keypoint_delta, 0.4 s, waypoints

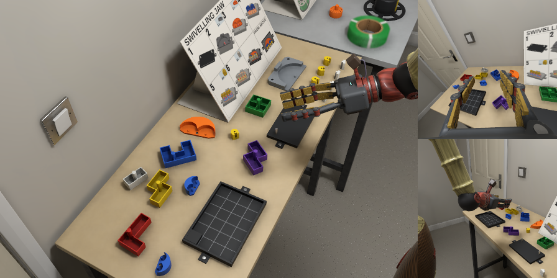R 162 770 763, -95 31 4, 12 24 96, 66. Base. Camera 1014, -4 75 65, 100 5 0

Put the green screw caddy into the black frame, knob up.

R453504615518560603558528553 B500500500
